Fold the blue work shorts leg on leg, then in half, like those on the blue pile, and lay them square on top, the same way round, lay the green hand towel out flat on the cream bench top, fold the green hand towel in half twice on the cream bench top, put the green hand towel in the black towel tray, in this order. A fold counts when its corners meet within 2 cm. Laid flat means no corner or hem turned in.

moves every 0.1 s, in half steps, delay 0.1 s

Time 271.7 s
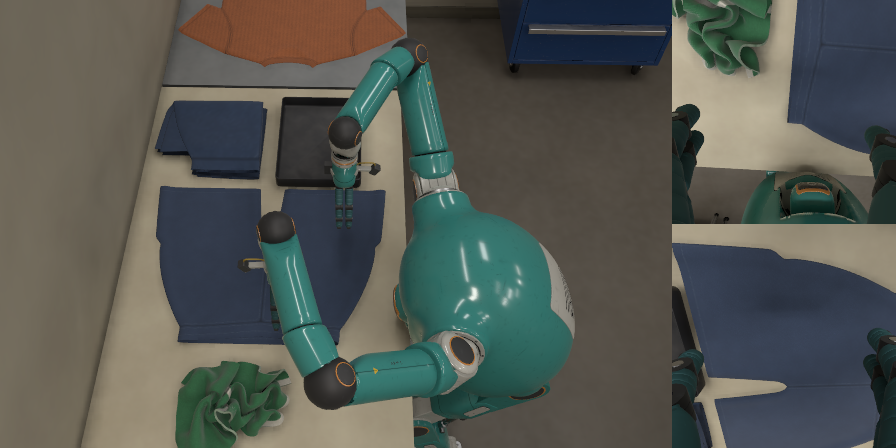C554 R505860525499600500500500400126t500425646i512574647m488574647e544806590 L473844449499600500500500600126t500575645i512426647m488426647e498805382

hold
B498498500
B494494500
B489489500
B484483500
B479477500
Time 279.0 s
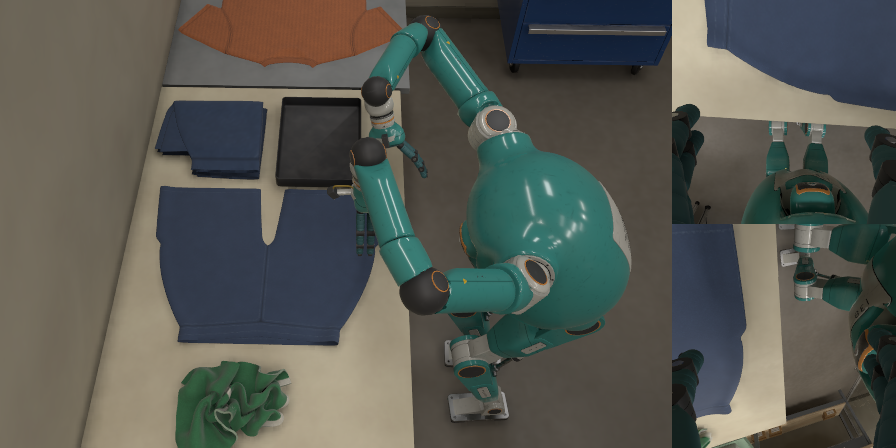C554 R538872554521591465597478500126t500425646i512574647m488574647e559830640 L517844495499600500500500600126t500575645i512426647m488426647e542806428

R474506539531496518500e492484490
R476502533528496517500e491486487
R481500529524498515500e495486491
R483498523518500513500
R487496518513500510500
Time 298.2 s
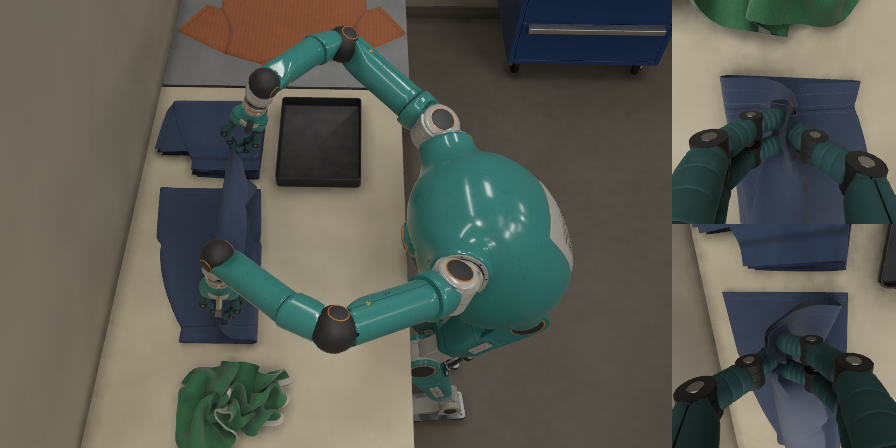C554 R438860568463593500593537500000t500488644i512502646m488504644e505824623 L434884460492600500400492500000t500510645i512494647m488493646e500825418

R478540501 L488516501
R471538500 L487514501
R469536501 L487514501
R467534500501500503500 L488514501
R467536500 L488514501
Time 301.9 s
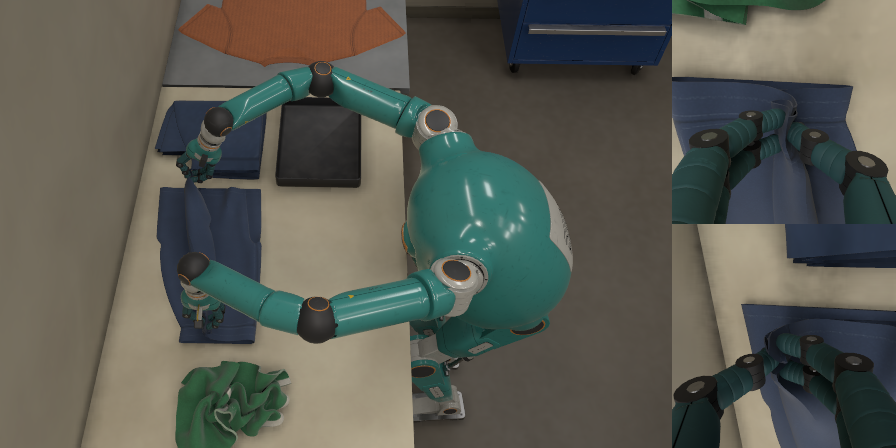C554 R404889569458591500591542499000t500488644i512502646m488503643e491841609 L423897462497600500400497500000t500510645i512494647m488493646e491834428

R536446503500500496500 L517478501
R537448501500500496500 L516478503499500497500
R539448502500500496500 L517476501
R539448502500500496500e517468512 L520478500e510480492
R541450501500500496500 L520478500501500498500
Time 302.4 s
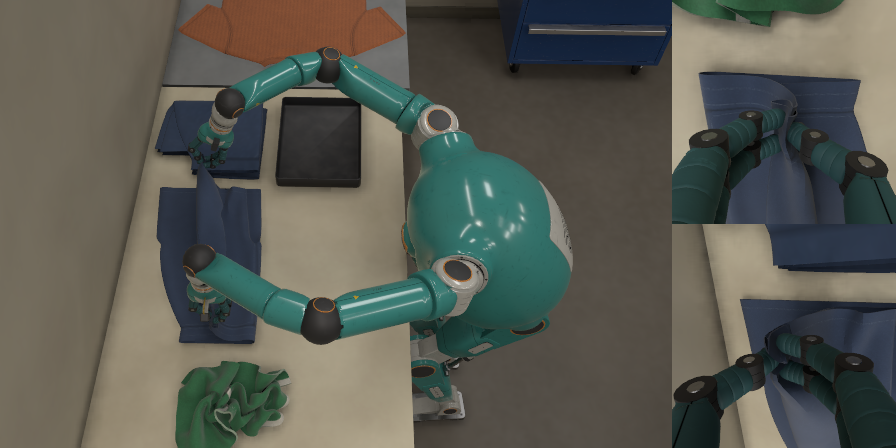C554 R415874569461592500592539500000t500488644i512502646m488503643e496833614 L428890462498600500400498500000t500510645i512494647m488493646e494830425

R543452502500500496500 L520478500
R543452502500502496500 L521480503501500498500
R545454503500502496500 L523480502
R548456502500500496500 L524480500499500497500
R552462502500500496500 L528482502
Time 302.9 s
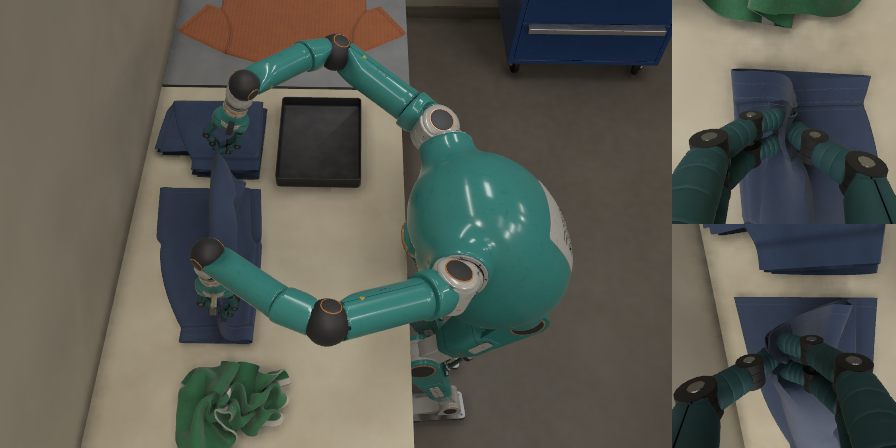C554 R427861570464593500593536499000t500488644i512502646m488503643e501826618 L434885462499600500400499500000t500510645i512494647m488493646e497826422

R555468501500500496500 L530484501
R550474501501500494500 L529488498501500498500
R544482500 L525492498
R533488500500500496500 L518494499
R524492500 L513496499
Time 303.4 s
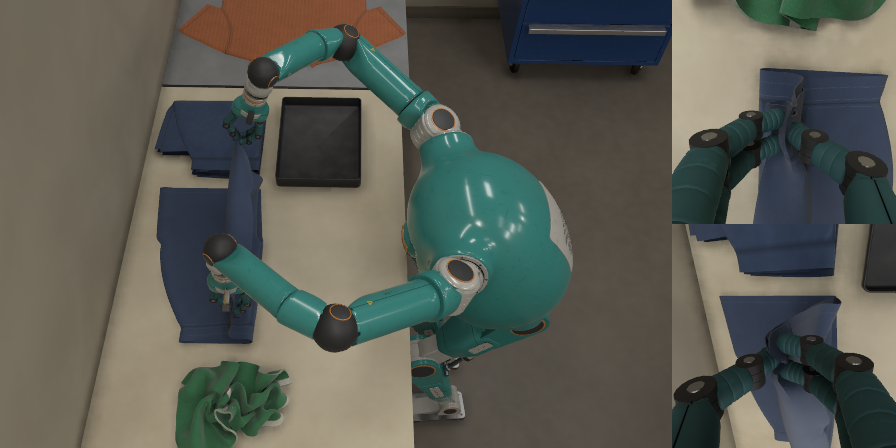C554 R440853570467595500594533499000t500488644i512502646m488503643e506822623 L441881463500600500400500500000t500510645i512494647m488493646e501824417

R513496501 L507498499
L503500499
hold
hold
hold
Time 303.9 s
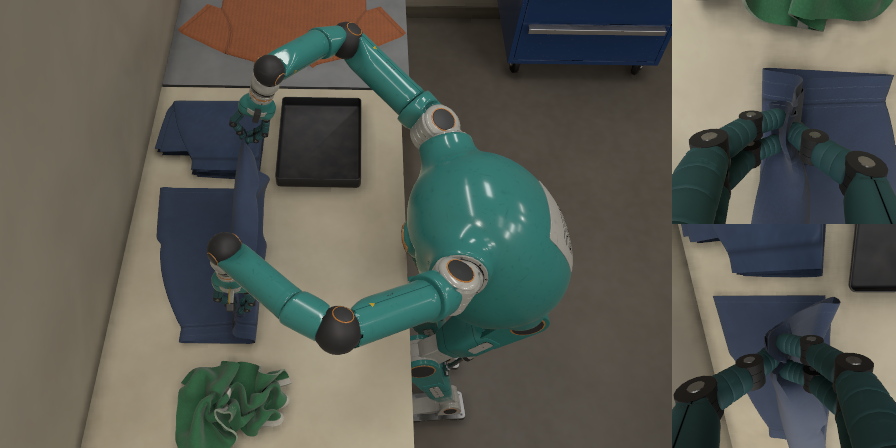C554 R444852570469595500595531499000t500488644i512502646m488503643e507822624 L443880463500600500400500500000t500510645i512494647m488493646e502823416

hold
hold
hold
hold
hold
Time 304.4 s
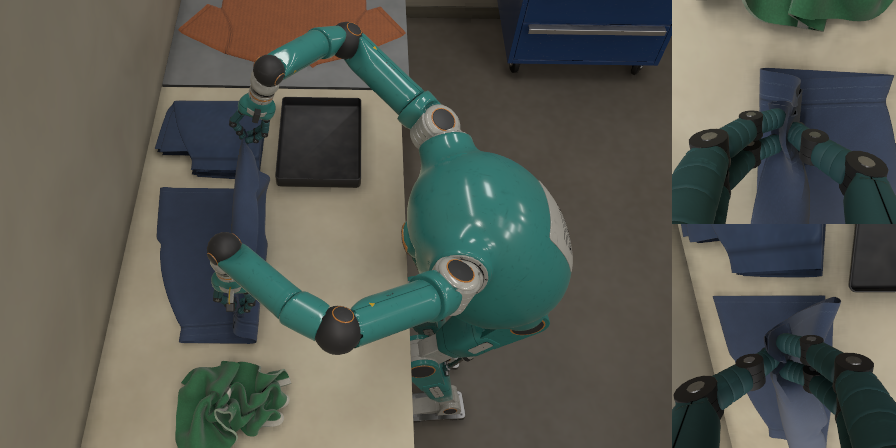C554 R444852570469595500595531499000t500488644i512502646m488503643e507822624 L443880463501600500400501500000t500510645i512494647m488493646e502823416

hold
hold
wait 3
R497506501 L498502499
R496514500 L496506498
R491524500 L495510498
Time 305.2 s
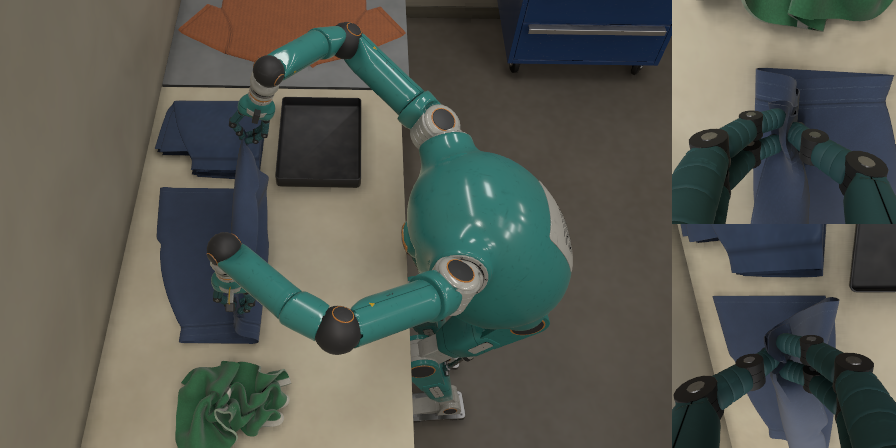C554 R444853570469595500595531499000t500488644i512502646m488503643e507822624 L443880463501600500400501500000t500510645i512494647m488493646e501823416

R487530501e497506501 L493512497497500501500
R482536501 L490516498
R478538499 L487518499
R474540499 L485520500
R471540500 L485520500
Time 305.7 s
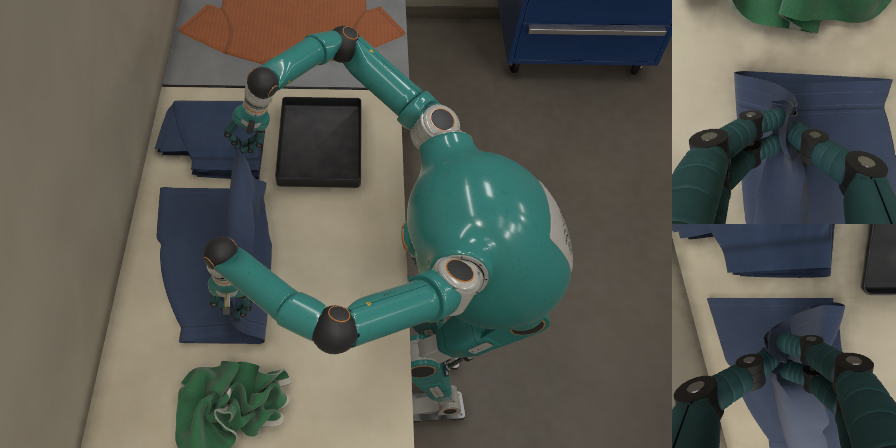C554 R439862570469595500595531499000t500488644i512502646m488503643e506825624 L440885462500600499400500500000t500510645i512494647m488493646e500825417

R471540500 L483518499
R471538500 L483518499
R471536502 L483518499
R470536499 L483518499
R469536501 L481516498
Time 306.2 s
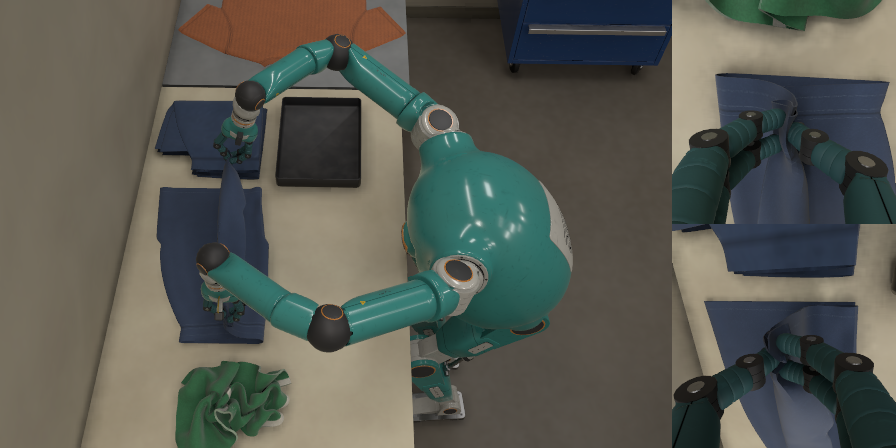C554 R431873570469595500595531499000t500489644i512502646m488503643e502830621 L436890462500600499400500500000t500510645i512494647m488493646e497828420

R469536501 L481516498
R470536499 L482516501
R470536499 L482516501
R469536501 L485516500
R467536500 L485516500
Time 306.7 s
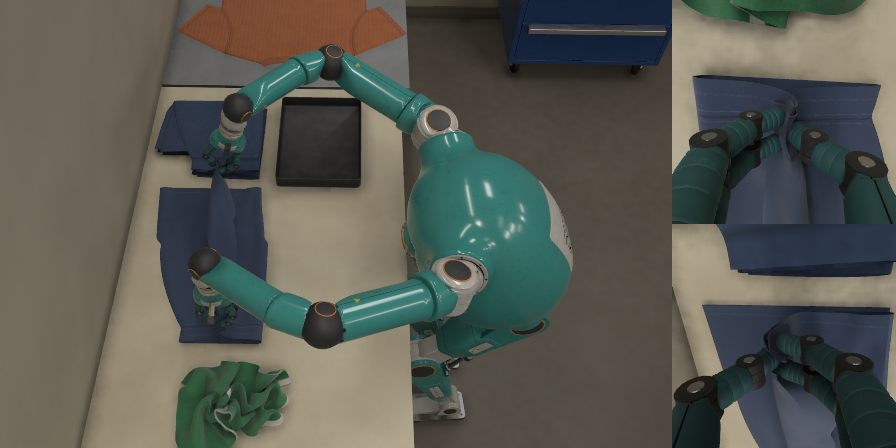C554 R422883570469595500595531499000t500489644i512502646m488503643e497835618 L431895462500600499400500500000t500510645i512494647m488493646e494831423

R470536499501498503500 L485516500
R469536501 L485516500
R469536501499500502500e490512484 L485516500
R468536499 L485518500
R468534499500500504500 L485518500
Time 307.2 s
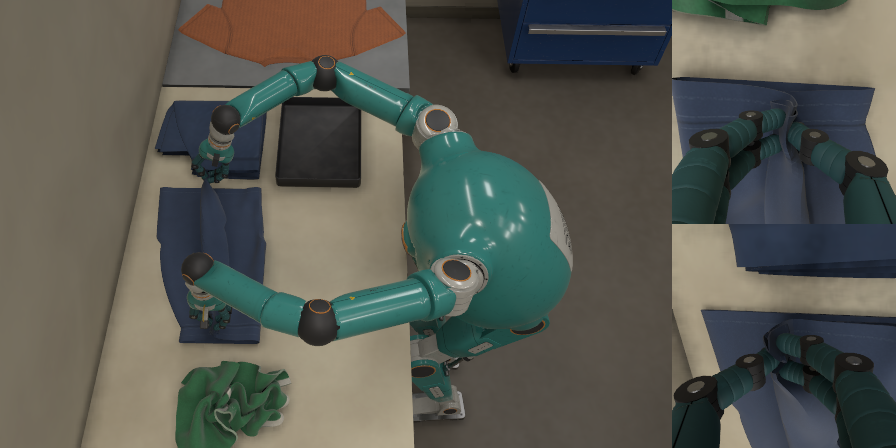C554 R413893570468595500595532500000t500489644i512502646m488503643e493840613 L426899462500600499400500500000t500510645i512494647m488493646e492834426

R470536499 L485518500
R472530503 L487514501
R476526500 L488512501
R480520500 L492508499
R487514501499500502500 L494506499
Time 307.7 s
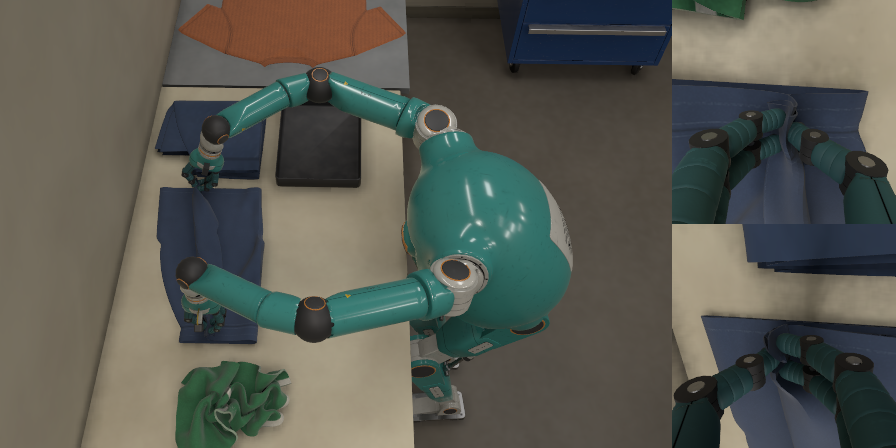C554 R405902570467594500594533500000t500489644i512502646m488503643e490845607 L423903462500600499400500500000t500510645i512494647m488493646e490838430

R494506499
hold
hold
R497498501t500523487i500481489m500487493 L496500498501500503500t500473484m500518490
R493498501501502503500t500513493i500493495m500497498 L494500499t500484491i500510494m500508495
R494498499t500492500i500516501m500517503 L494500499t500508498i500488499m500488500
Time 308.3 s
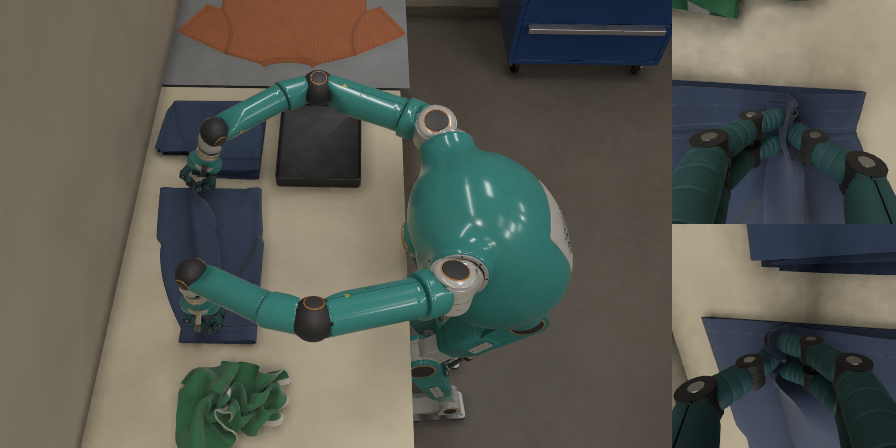C554 R404903570466594500594534500000t500489644i512502646m488503643e489847606 L422904462500600500400500500000t500510645i512494647m488493646e489838430

R494498499501500503500t500477501i500529501m500525503 L493500501499500502500t500525500i500478500m500476501
R493496501t500473502i500528501m500532503 L493500501t500528500i500474500m500473501
R493498501499500502500i500524500 L494498499501500503500t500523501i500476500m500477501
R494498499499500502500t500491501i500512500m500513500 L494498499501500503500t500510500i500487500m500489500
R494498499501500503500m500504500 L494500499501500503500t500502500
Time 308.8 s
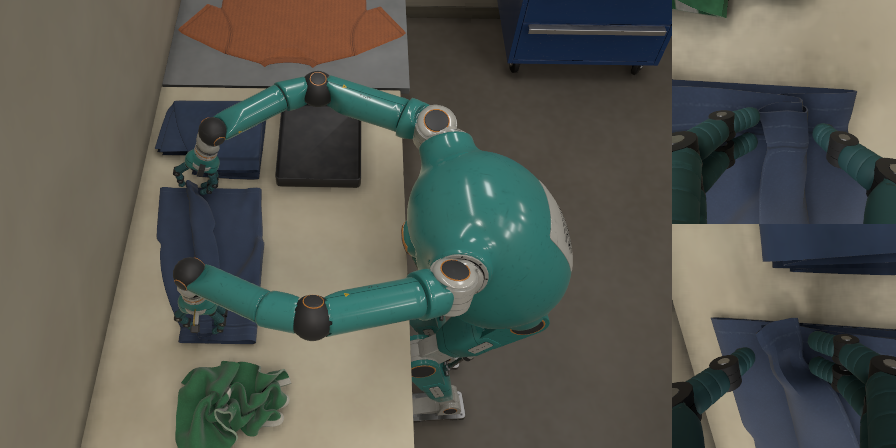C554 R402902570464593500593536499048t500465645i512530646m488532647e489847605 L420904462498600500400498500049t500535645i512470646m488468646e489839431

R494496499 L493500501
R494498499499500502500 L494500499499500502500
R494498499498500504500 L494498499
R494498499 L493498501501500503500m500501500
R493498501501500503500 L495498502501500503500
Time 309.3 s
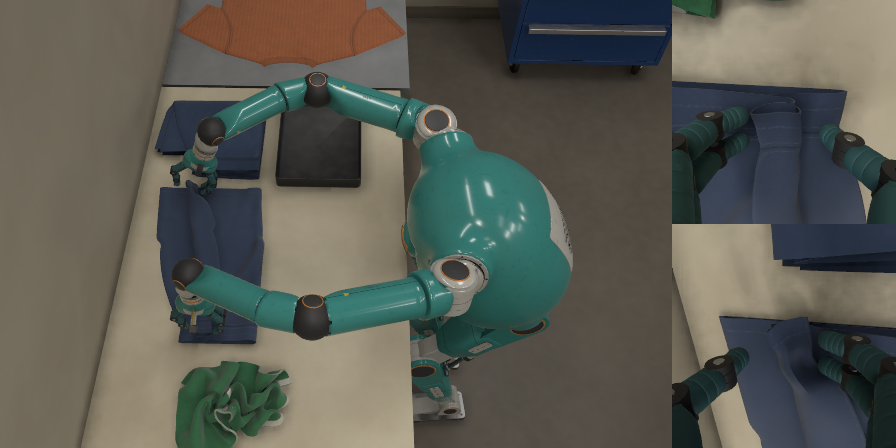C554 R400901570462592500592538499055t500463646i512535647m488536647e489847604 L418903461496600500400496500056t500537645i512464646m488464646e488839432

R494498499 L494500499499500502500
R494498499 L494500499501500503500
R494498499499500502500 L493500501501500503500
R494496499 L493500501
R493498501501500503500 L495500502499500502500
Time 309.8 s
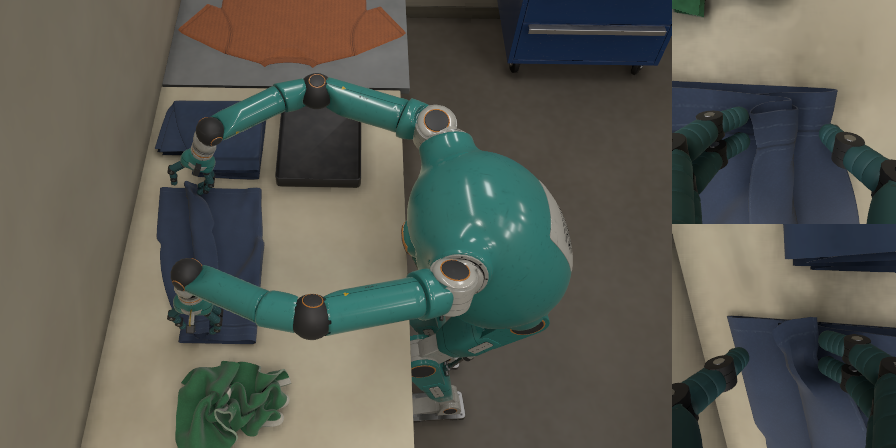C554 R398901570460592500592540499055t500463646i512535647m488536647e488847603 L416903461494600500400494500056t500537645i512464646m488465646e488839432

hold
L498498499
hold
hold
hold
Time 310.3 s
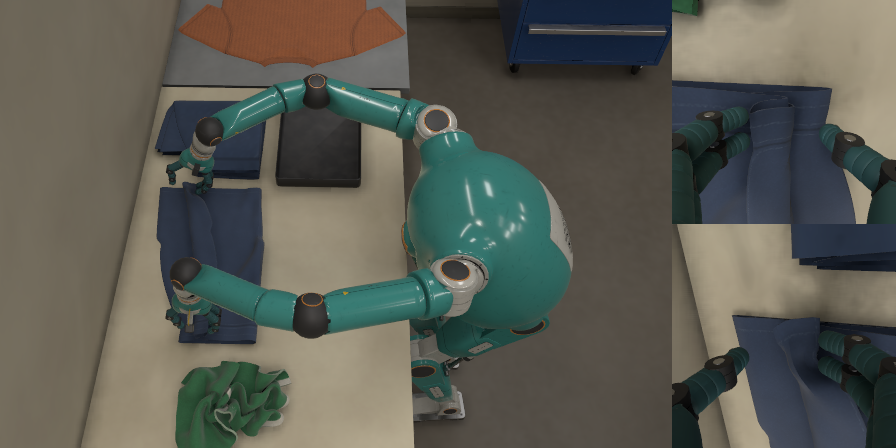C554 R397901570459591501591541500055t500463646i512535647m488536647e488847603 L415903462493600500400493500056t500537645i512464646m488465646e488839433

R500502500499500502500t500509500i500492500m500492500 L500502500501500503500t500492500i500508500m500508500
R500504500t500512500i500488500m500488500 L500502500500500504500t500488500i500512500m500512500
R498506499498500504500t500509500i500492500m500492500 L498504499499500506500i500512500
R496508498499500506500t500508498i500494499m500493499 L496504498500502509500t500497500i500503500m500503500
R494508499499500506500t500504500i500497500m500497500 L496504498500500511500t500488497i500509498m500510498
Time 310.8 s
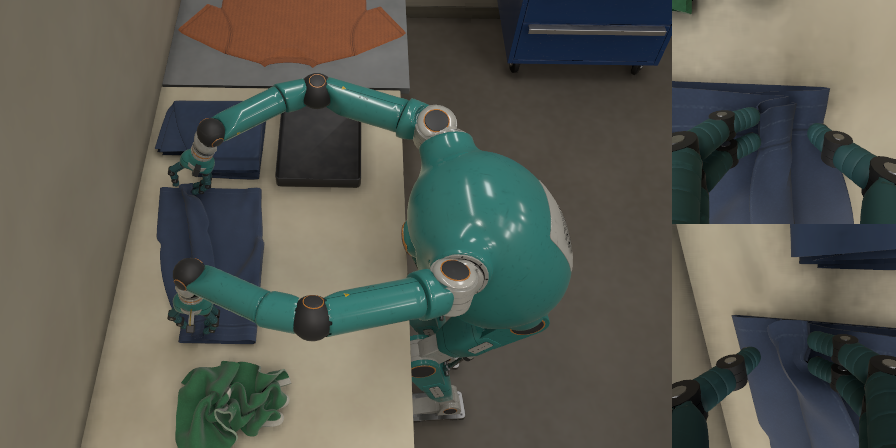C554 R397902570457590500590543499036t500473646i512526647m488527647e488847604 L415904462489599500401489501035t500527645i512474646m488475647e489839431

R490508498499500506500t500509498i500494499m500493499 L496502500501500513500t500498500i500502500m500502500
R486506498500500509500t500517494i500487496m500487496 L493500501501500513500t500488497i500510498m500510498
R483504499500498509500t500504499i500497499m500497499 L489500500501500512500t500503502i500499501m500499501e507492490
R481504498500498509500t500494502i500502501m500503501 L488502501501500512500m500498501e505490494
R478502499500500509500 L487500501499500513500e503498493
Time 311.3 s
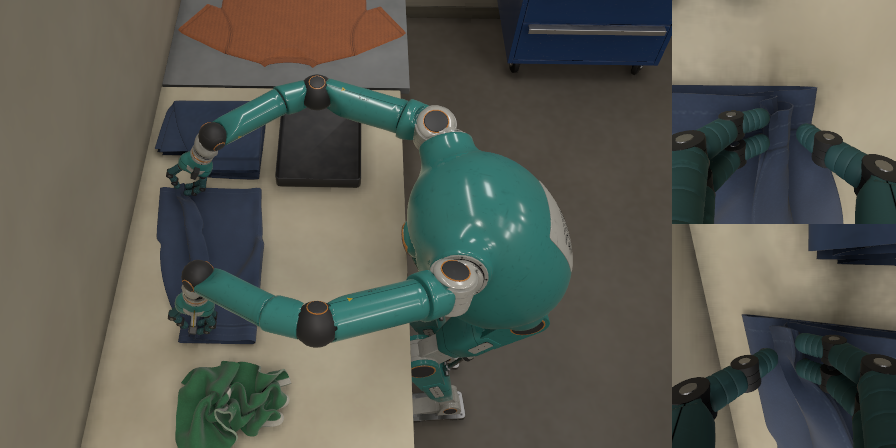C554 R393903569451587500587549500015t500485642i512517644m488517644e488849604 L413904462478597501403478500023t500520644i512480646m488480646e491837427

R477500498500500511500t500493502 L485498500499500513500e506498492
R477504498500500511500 L485504500501500512500e503502493
R476500500500500511500 L484500502501500512500e502500495
R476500500500500509500i500501500 L485500500500500509500
R476500500500500509500 L481498498500500509500
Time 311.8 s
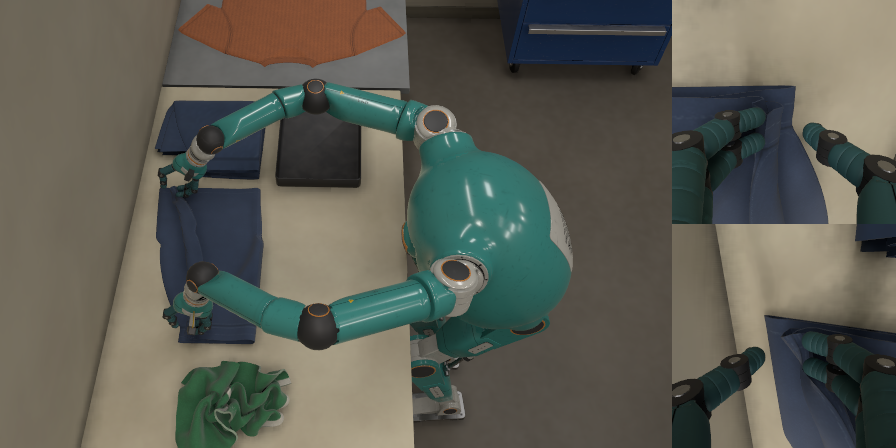C554 R387903569443582500582557500029t500476645i512522646m488523646e487851602 L408904462467594500406467500030t500524646i512477646m488477647e492837425

R474500499500500509500 L480498500500500509500
R474500499500500509500 L479496502500500509500
R477500498500500509500 L478496501499500508500
R478496501500500509500 L478496501499500506500
R478494501499500506500 L478494499499500506500
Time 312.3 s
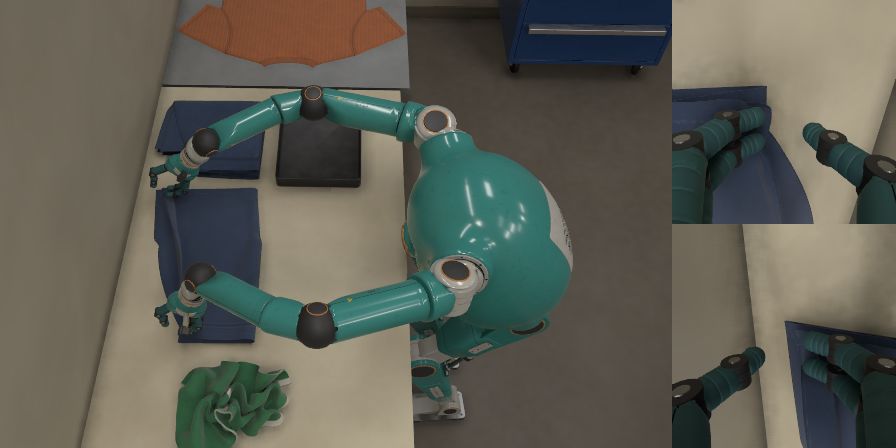C554 R380902569436577500577564500030t500476645i512523646m488523646e486853598 L403903462460591500409460501030t500524646i512477646m488477647e491837426

R483488499499500506500 L483488499499500506500
R489482500 L487482501500500504500
R496476500501500503500 L493478501
R498476499 L497478501501500503500
R500474500 L500478500
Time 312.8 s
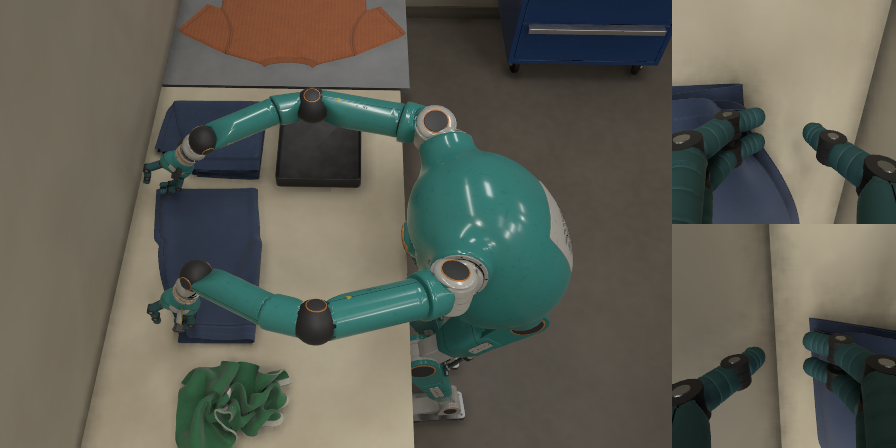C554 R377898569433574500574567500030t500476645i512523646m488523647e485852596 L399898462456590500410456500030t500524646i512477647m488477647e490837428

R500474500 L500478500
R500478500 L500480500
R502482501 L500484500
R502486501 L500488500
R500490500 L500492500
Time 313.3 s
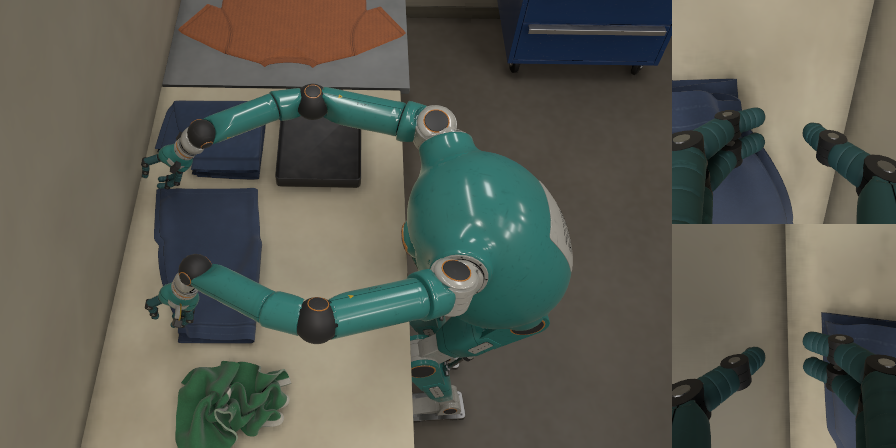C554 R377892569433574500574567500030t500476645i512523646m488523647e486849596 L399893462456590501410456500030t500524646i512477647m488477647e491835428

R500496500
hold
hold
R508498497497504501500t500495500i500504500m500504500 L500496504497504501500t500504500i500496500m500496500
R517494492494510499500t500487500i500513500m500513500 L500492511496510500500t500512500i500488500m500488500
R525488487490514498500t500483500i500517500m500517500 L499490517493514501500t500517500i500483500m500483500
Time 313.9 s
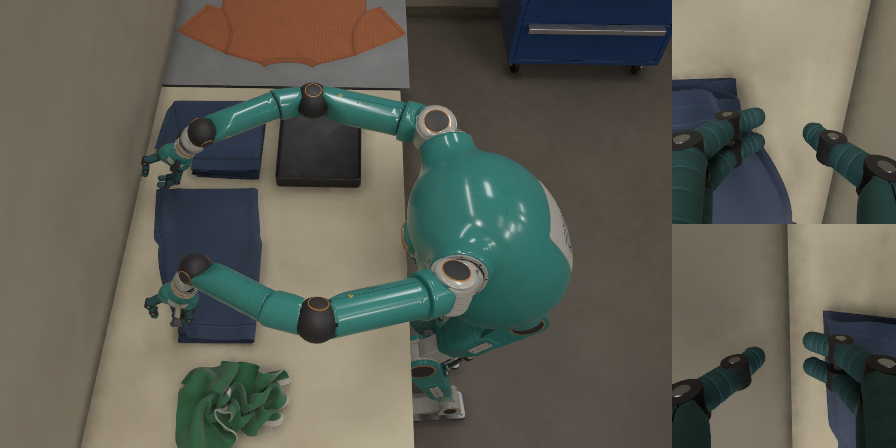C554 R378891569433574500574567498031t500475645i512523646m488524647e486848597 L399892462455589500411455502031t500524646i512477647m488476647e491834428

R532486484486516496500 L497488521490518502500
R538484480485520495500 L497486525488522503500
R544482476483522494500 L498482530485526504500
R547482473480524495500 L497482531485528504500
R546484475480524495500e508480517 L496484533485528504500
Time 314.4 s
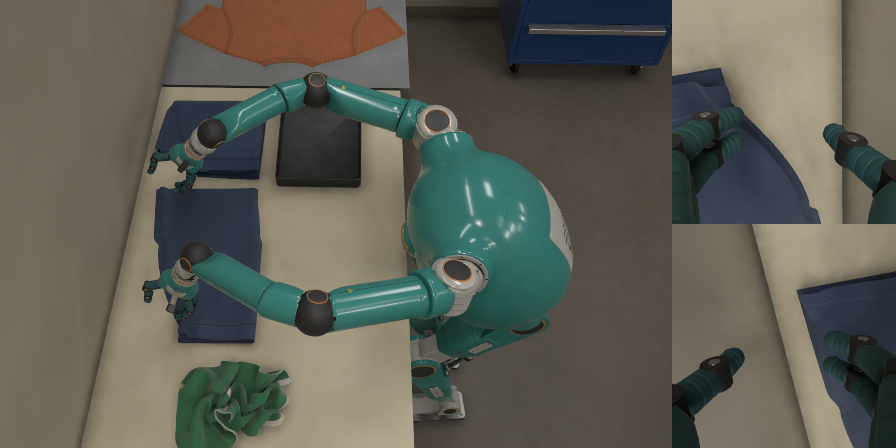C554 R387887564436577501574563477064t500459645i512540646m488540647e488844602 L398888468453588500414455523064t500541646i512460647m488460647e490833432

R545488474481524494500e506480511 L497488531485526504500
R545490474481524494500 L497490531485526504500
R544492471481524494500 L498492534487526505500
R544494471481524494500 L497494531487526505500
R544496471483524494500 L497496531485528504500
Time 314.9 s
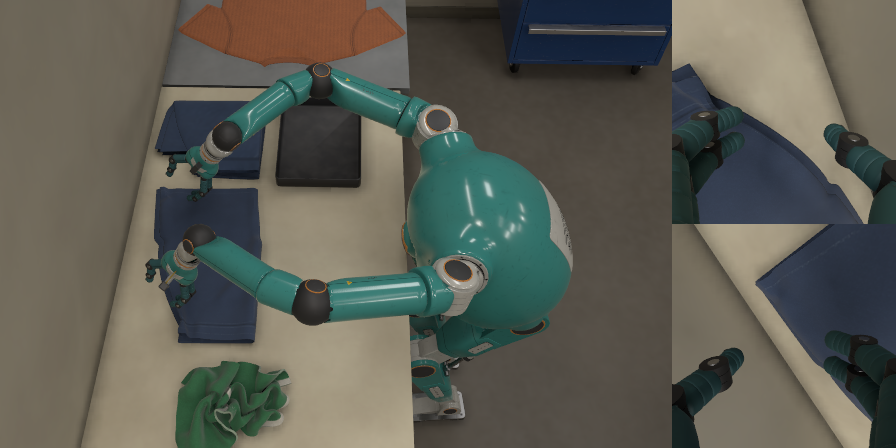C554 R399884557439579501569554452064t500459645i512540646m488540647e490840606 L397885476450587499424457548064t500541646i512460647m488460647e489831437

R544498471485526493500 L496500533484528502500
R544500471485526493500 L496500533484526502500e493496530
R543500469485526493500 L497502531484526502500
R542500471485526493500 L497500531483526503500
R543500469485526493500 L497502531483526503500
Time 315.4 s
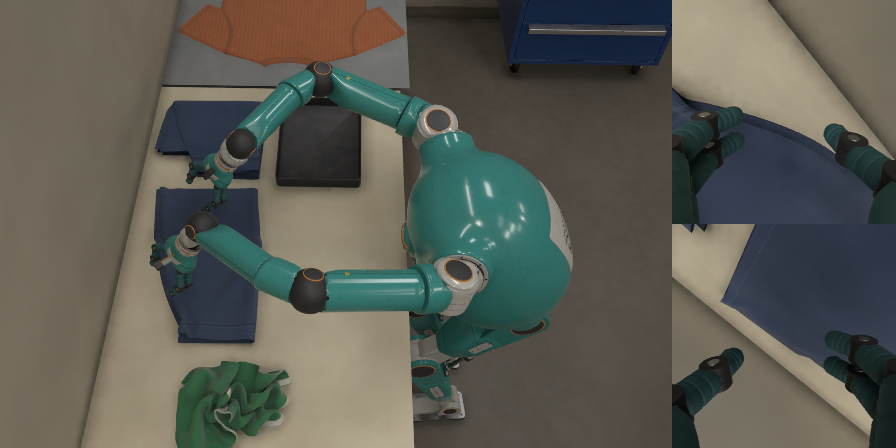C554 R412883548445583503556539427064t500459645i512540646m488540647e490839606 L396885486448585500442465574064t500541646i512460647m488460647e487831443

R542502471484526493500 L496500533484526502500
R543502469484526493500e498494490 L497500531484526502500
R543502469485526493500e497492488 L496502533484526502500
R541502468485526493500e497494488 L497502531484526502500
R539502467485526493500 L496500533484526502500
